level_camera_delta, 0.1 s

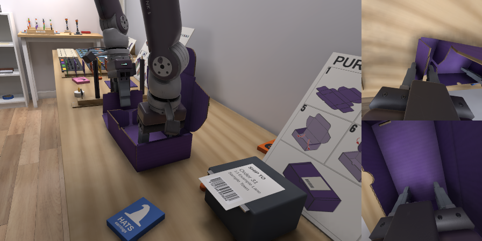R -38 301 507, -9 98 19, 90 0 44, 60. L -158 257 695, 13 96 -24, 50 -27 -82, 30. Base. Camera 318, 3 40 91, 100 -6 0

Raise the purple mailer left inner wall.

R500514501501500501499 L514478480509500505499 B500500500
